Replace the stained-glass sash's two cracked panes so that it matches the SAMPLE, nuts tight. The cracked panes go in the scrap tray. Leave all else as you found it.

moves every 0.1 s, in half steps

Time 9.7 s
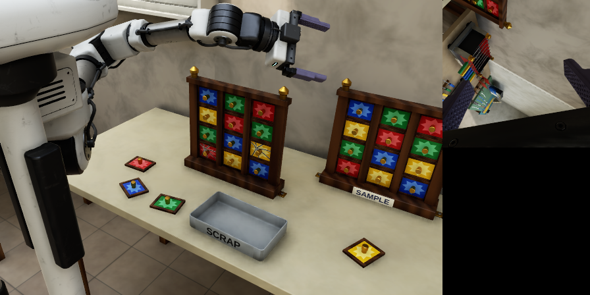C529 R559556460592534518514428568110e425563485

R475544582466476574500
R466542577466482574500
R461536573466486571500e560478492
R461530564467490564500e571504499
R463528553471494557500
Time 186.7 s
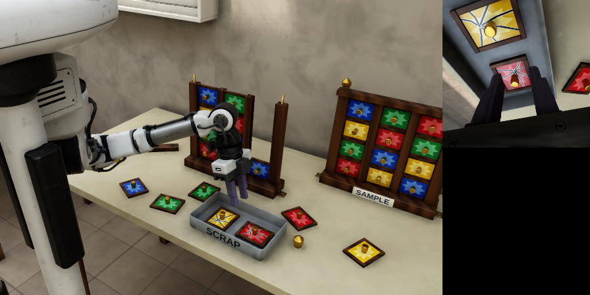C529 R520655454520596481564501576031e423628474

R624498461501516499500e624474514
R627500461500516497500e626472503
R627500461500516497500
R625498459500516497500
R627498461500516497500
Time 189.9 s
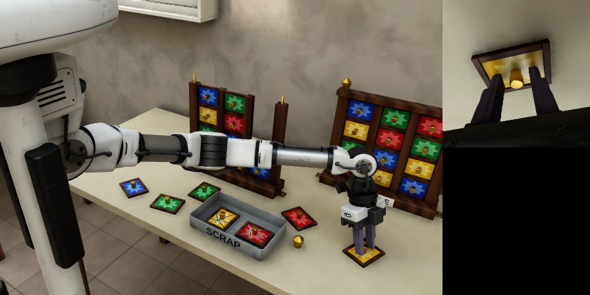C529 R595671428516596476583500556031e496613450

R500500500500500500469
hold
hold
hold
hold
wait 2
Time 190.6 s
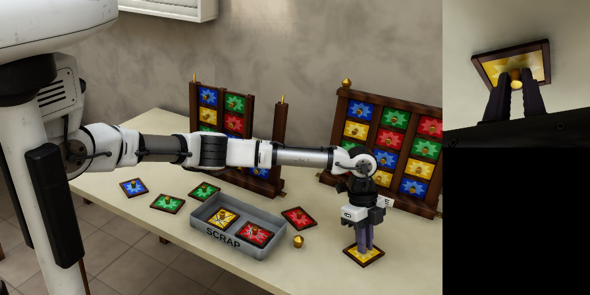C529 R595672428516596476583500556014e496613450

hold
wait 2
R500486500
R499468501
R491446508503502497500
R478432518507506495500
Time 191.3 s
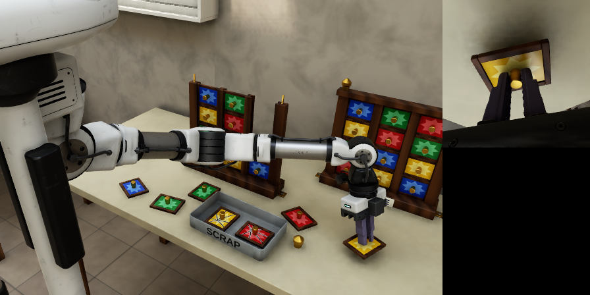C529 R594663429517596477584498555014e495611452

R460426539518512489500
R443428554532520483500e433476572
R433428566544528478500e419468578
R427424572553534477500e415460574
R425422575560534481500e417452565
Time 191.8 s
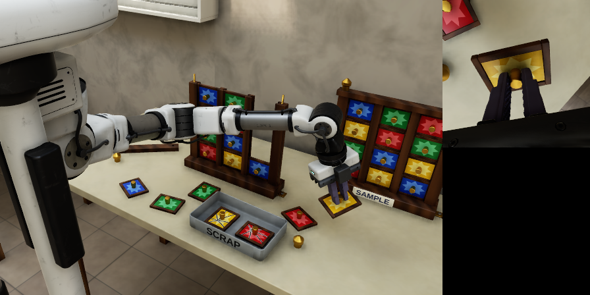C529 R579644444531595503590469531014e477604471

R425420575562532485500e415444558
R425418575563532489500e418434550
R425416575565530494500e416426543
R423416574565526496500e417422533
R423414574567524501500
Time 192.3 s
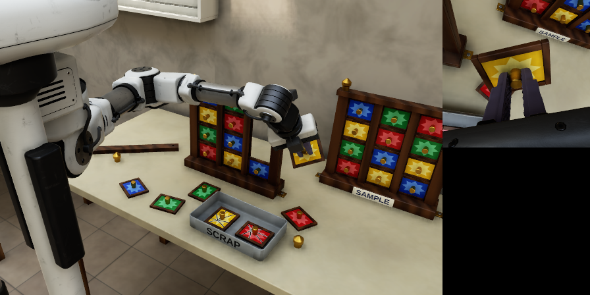C529 R556619466548573548587458476014e453586484

R425414572570520503500
R423414571570516506500
R423412571569514510500
R423412568564510512500
R432424560551504509500e418424483
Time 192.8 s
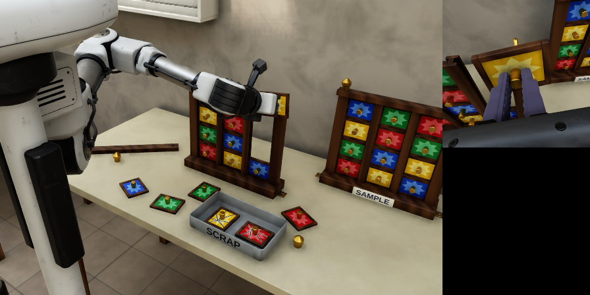C529 R537598483553540575584487447014e429563485

R445438555537502506500
R473462557520500505500
R500484557509500502500
R515498546
R516504530
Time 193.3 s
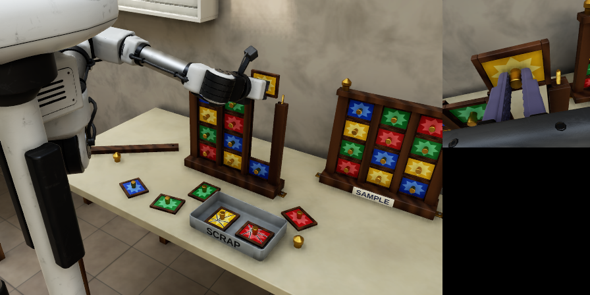C529 R532589499552527581584500445014e418556482

R511504515
hold
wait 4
R500498500
hold
hold
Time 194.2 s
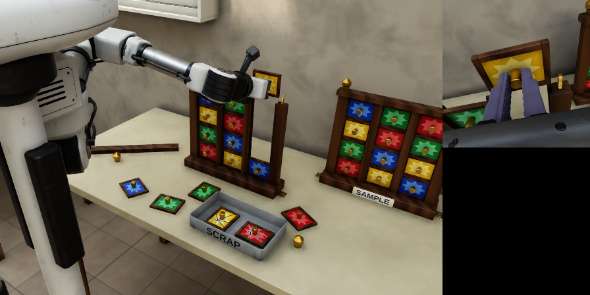C529 R533589500553527581584500445014e419556483

hold
R500506497
R500510497
R500514500
R500516500
R500516500
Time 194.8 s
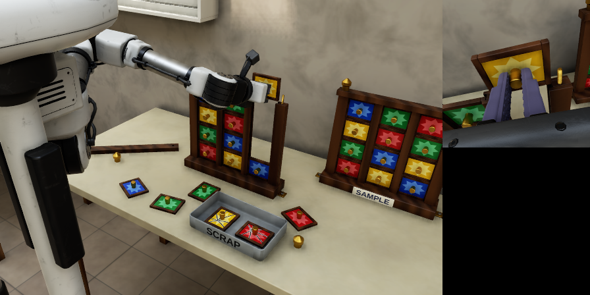C529 R533592500553527581584500445014e419558483

R500512500
hold
R500502500
hold
hold
R500512500
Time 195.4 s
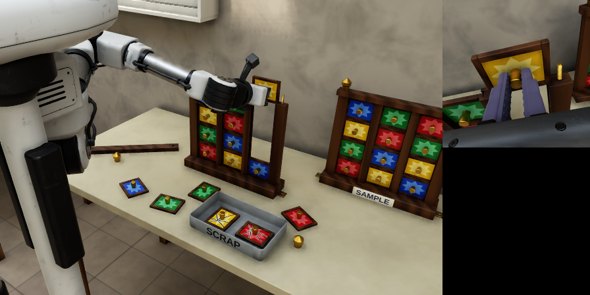C529 R533594500553527581584500445014e419559483

R500528500
R500552500
R500576500
R500592500
R500600500
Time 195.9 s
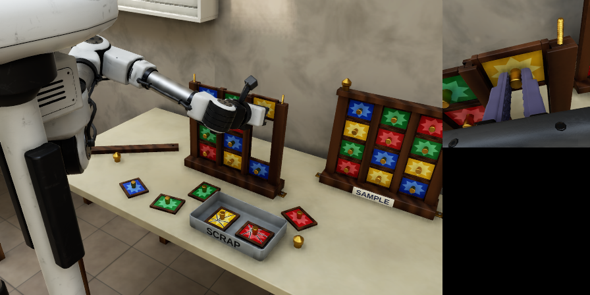C529 R533610500552527581584500445014e422569486

R501602499e520556507
R501600499
R500590500
R499578499
R499556499
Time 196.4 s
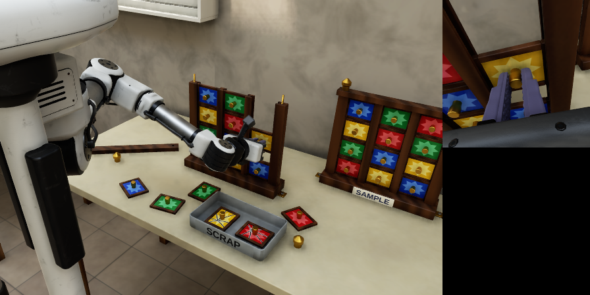C529 R533636500553527581584500445014e427584487

R500536500
R500526500
R500520500500498500517
R500510500
hold
